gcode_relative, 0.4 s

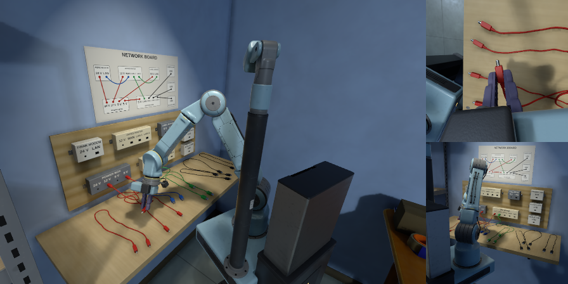R 265 396 958, -28 32 -91, 76 65 -1, 11. Base. Camera -395 556 1496, 76 -54 -36, -56 -83 6

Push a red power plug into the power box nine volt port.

G91 G1 X53.5 Y16.9 Z12.5 A-0.2 B0.0 C-34.1 S0.0
